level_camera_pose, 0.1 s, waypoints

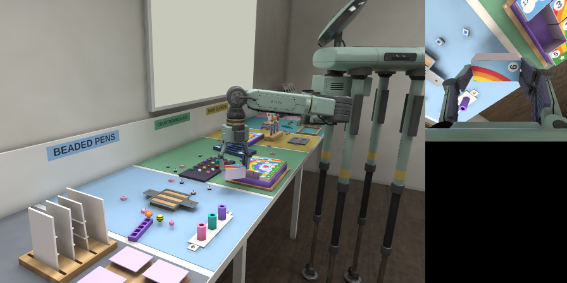R 81 351 979, 0 100 0, 95 0 32, 78. Base. Camera 460, 0 26 97, 100 -1 0
R520588495500600500595500532078 B500500500

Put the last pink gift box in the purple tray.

R522584497500600500585500553076
